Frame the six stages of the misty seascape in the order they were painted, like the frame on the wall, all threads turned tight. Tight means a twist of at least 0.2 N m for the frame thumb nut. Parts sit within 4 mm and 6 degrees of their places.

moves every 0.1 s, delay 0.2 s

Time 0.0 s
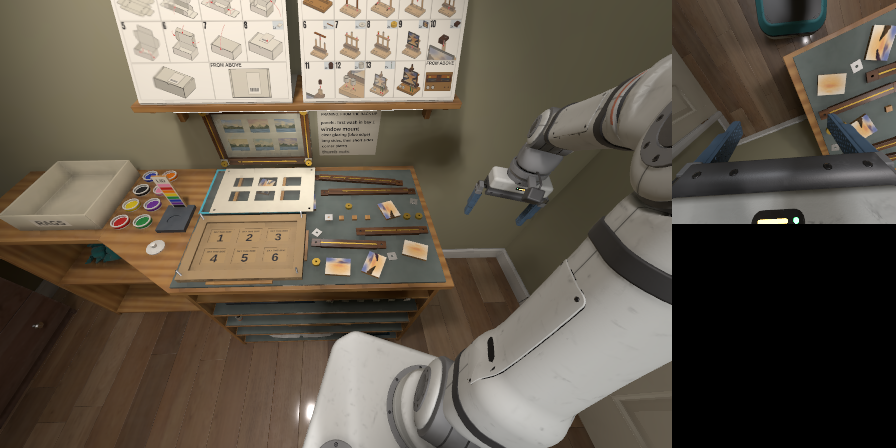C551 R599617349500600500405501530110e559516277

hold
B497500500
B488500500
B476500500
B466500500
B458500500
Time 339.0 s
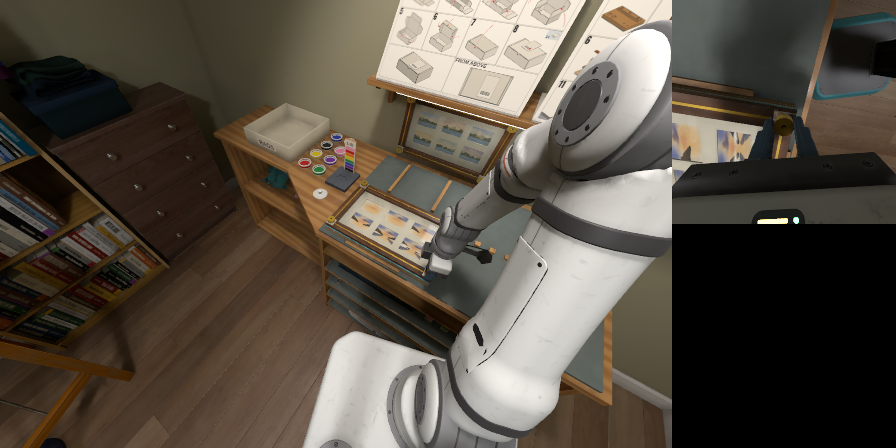C551 R568662334500600500456500410024e557521292

R501500498499558500500
R500500498500558500500
R500500498500559501500
R500500498499559501500
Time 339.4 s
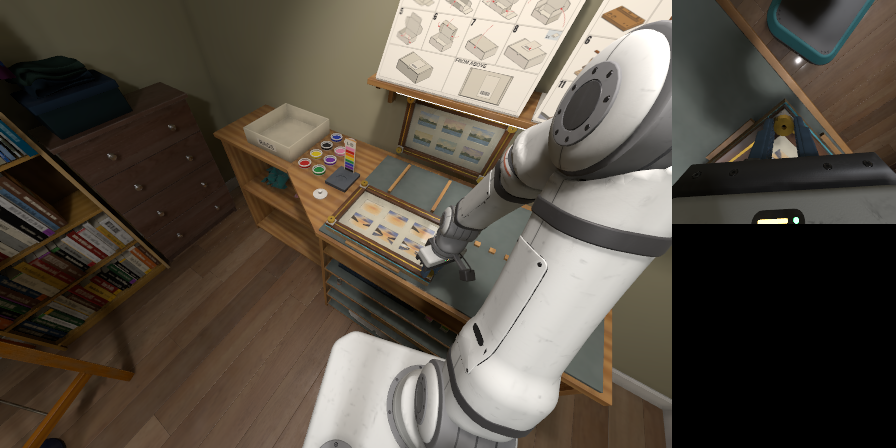C551 R569662334500600500403500477024e557521292

R500500498499559501500
R499500498500559501500
R499500499500559501500
R499500499500559501500
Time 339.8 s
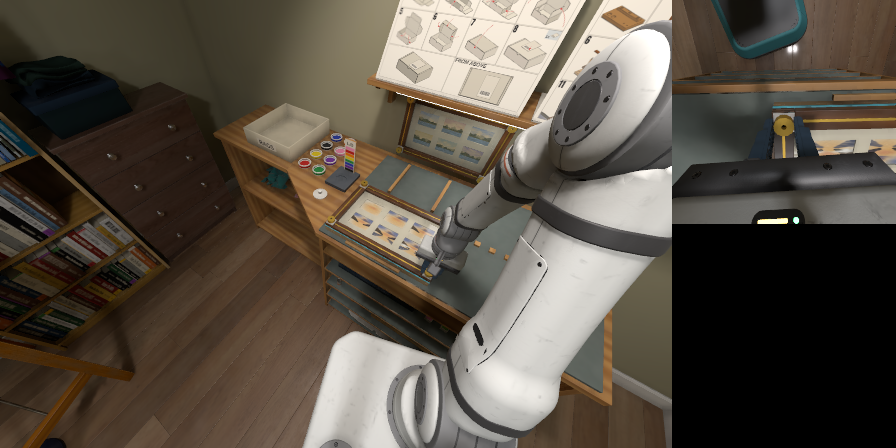C551 R569662334500600500421500561024e557521292

R499500499500559501500
R499500499500559501500
R499500499500559501500
R499500499500558501500
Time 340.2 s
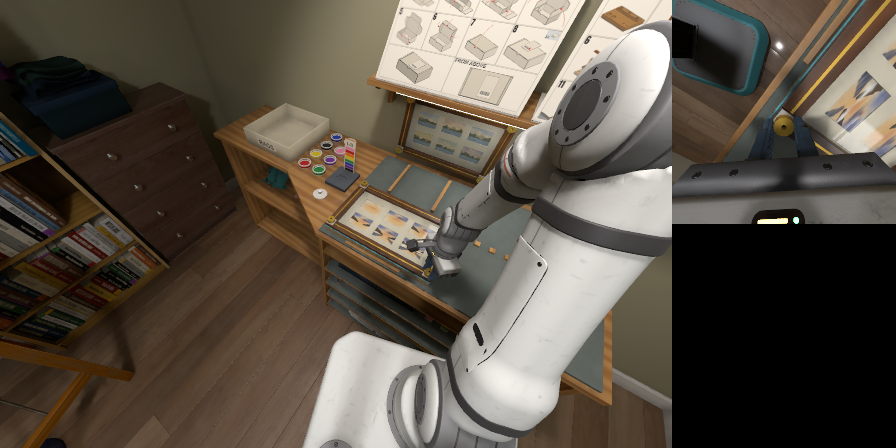C551 R569662334500600500498500600024e557521292

R499500500500558500500
R499500500500559500500
R499500500500559501500
R499500500500555501500
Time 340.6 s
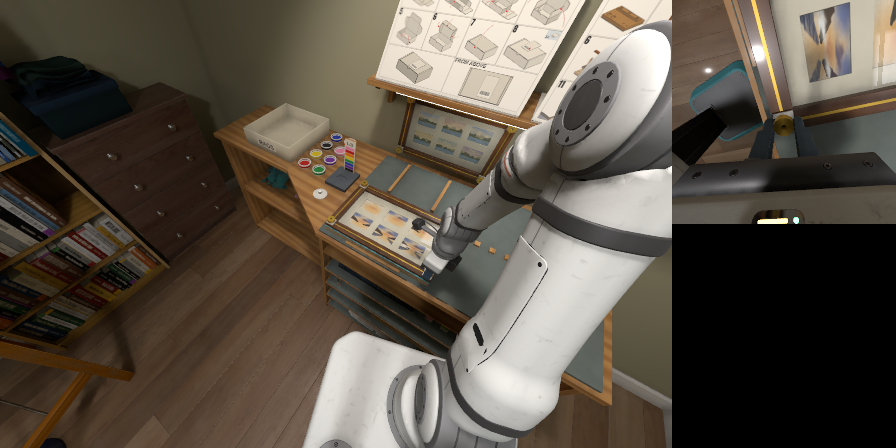C551 R569662334500600500576500565024e557521292

R500500500500534500500
R500500500500512500500
hold
hold
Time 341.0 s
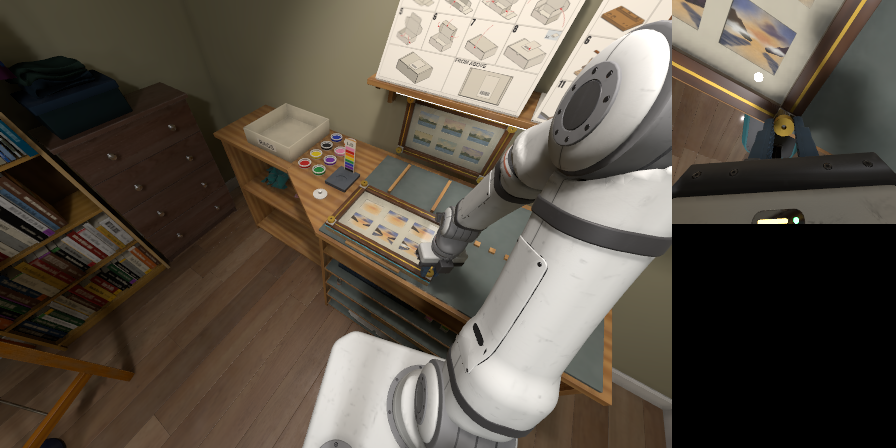C551 R568662334500600500600500498024e557521292

R500500500500500500510
R500500500500500500507
hold
hold
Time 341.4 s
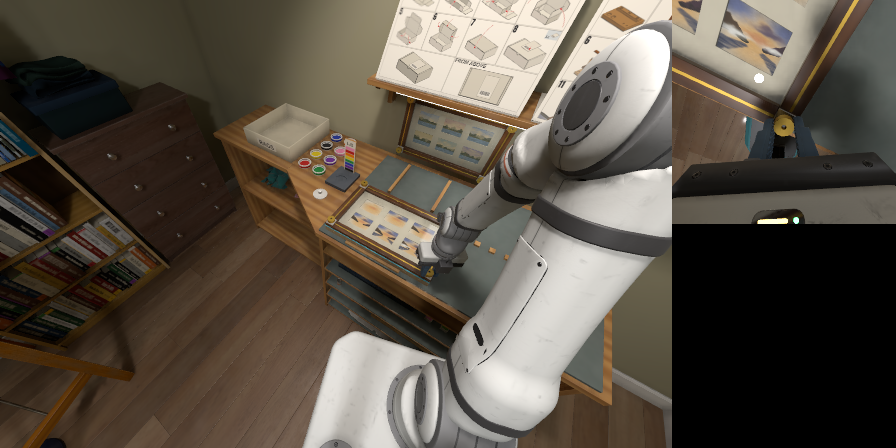C551 R568662334500600500600500496026e557521292

R500499500500496500500
R500499500500478500500
R500500500500459500500
R500500500500450500500
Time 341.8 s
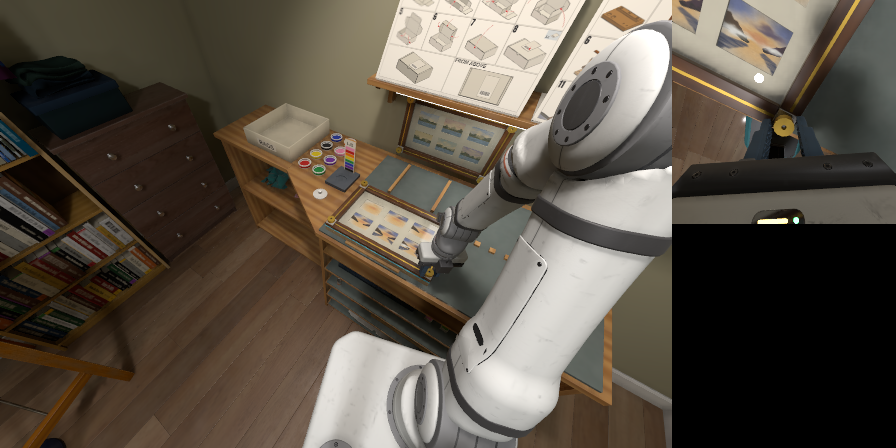C551 R568662333500600500600500498031e557521292

R500500500500448500500
R500500500500448500500
R500500500500449500500
R500500500500449500500
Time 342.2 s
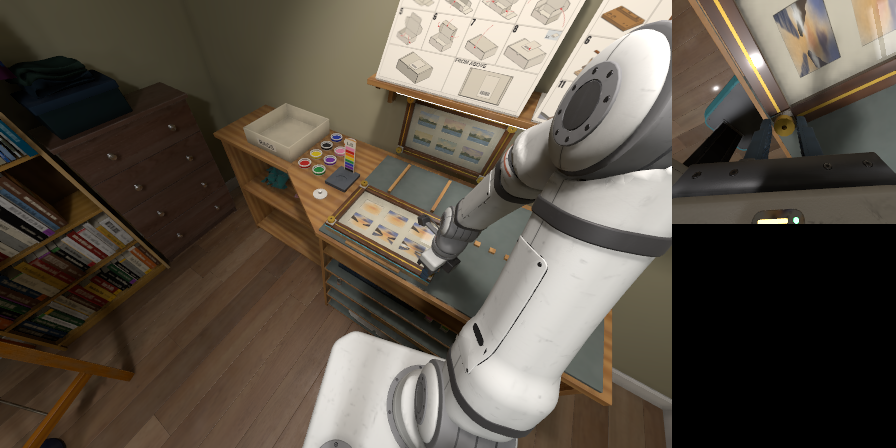C551 R568662334500600500578500563031e557521292

R500500500500448500500
R500500500500448500500
R500500500500448500500
R500499500500448500500
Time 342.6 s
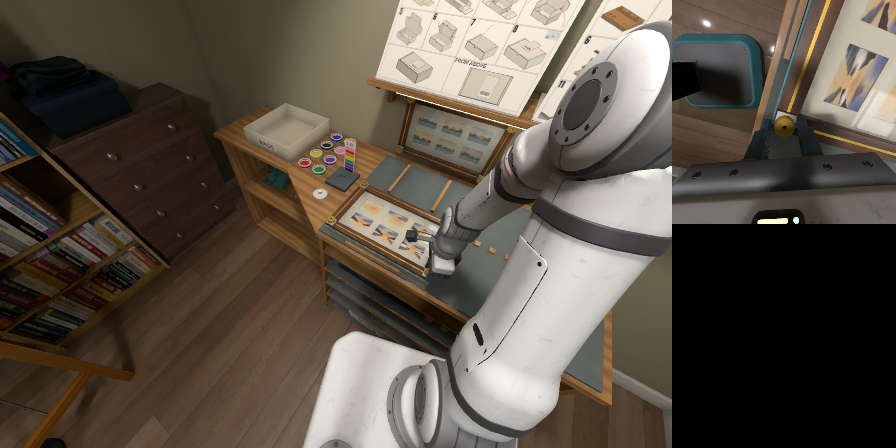C551 R568662334500600500511500599031e557521292

R500499500500448500500
R500500500500448500500
R500500500500448500500
R500500500500448500500
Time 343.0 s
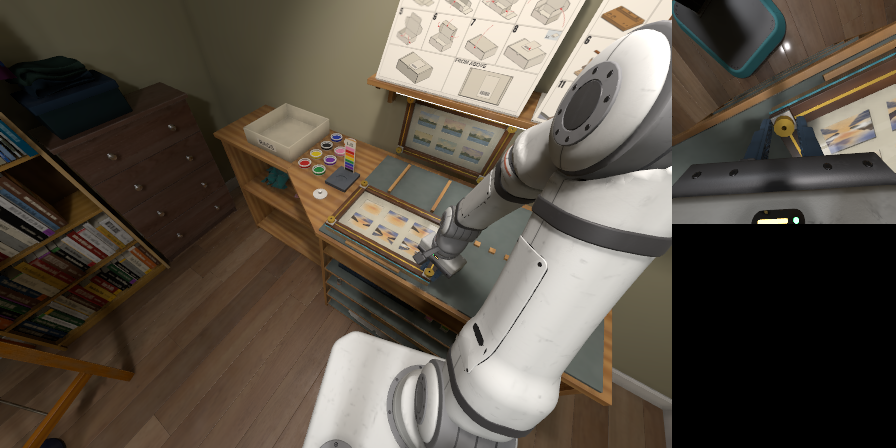C551 R568662334500600500437500578031e557521292

R500500500500452499484
R500500500500470499500
R500500500500490500500
hold
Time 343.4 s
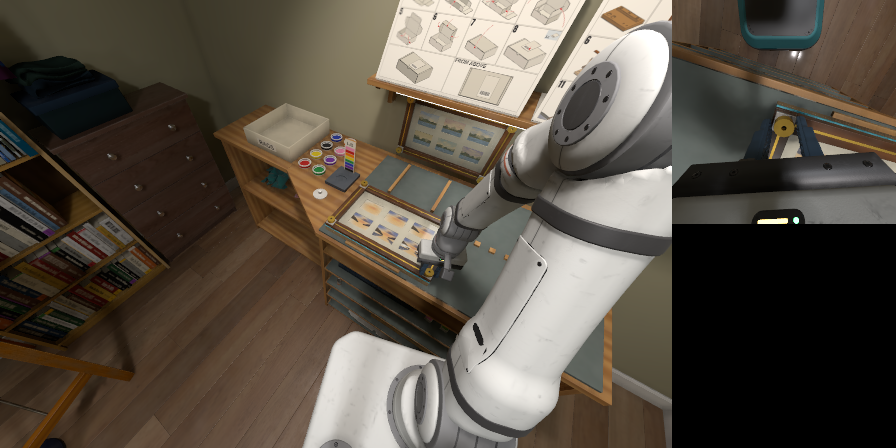C551 R568662334500600500401500513031e557521292

R500500500500504500500
R500500500500524500500
R500500500500545501500
R500500500500554501500
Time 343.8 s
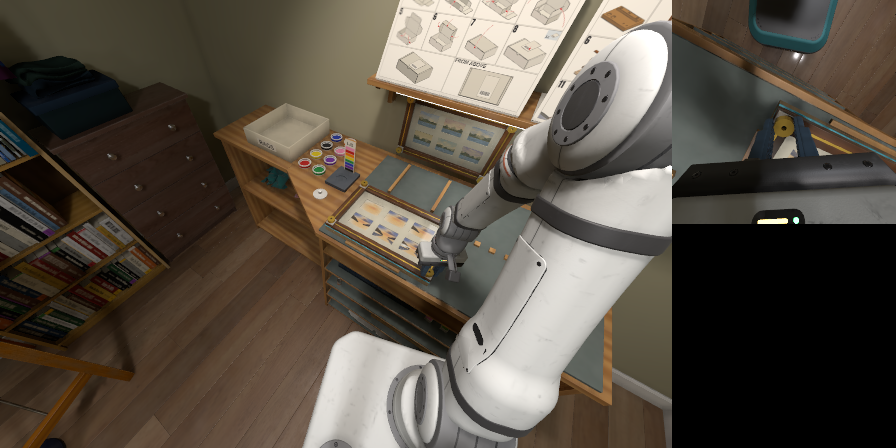C551 R568662334500600500400500506024e557521292

R500500500500556500500
R500500500500557500500
R500500499500557500500
R500500499500556500500
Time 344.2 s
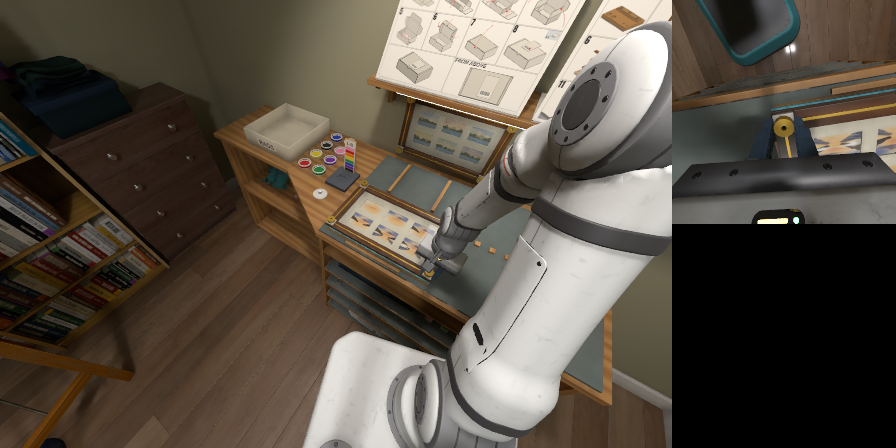C551 R568662334500600500431500572024e557521292

R500500499500556500500
R500500499500556500500
R500500499500554500500
R500500499500543500500
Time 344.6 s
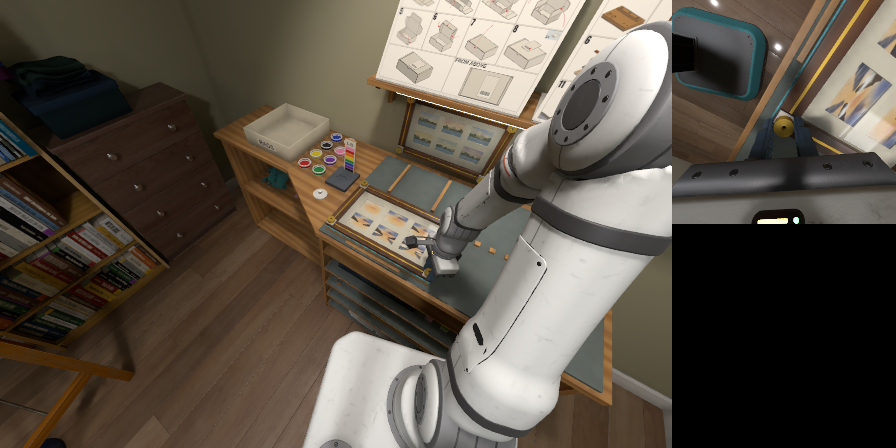C551 R568662334500600500509500600024e557521292

R500500499500530500500
R500500499500522500500
R500500499500518500500
R500500499500517500500
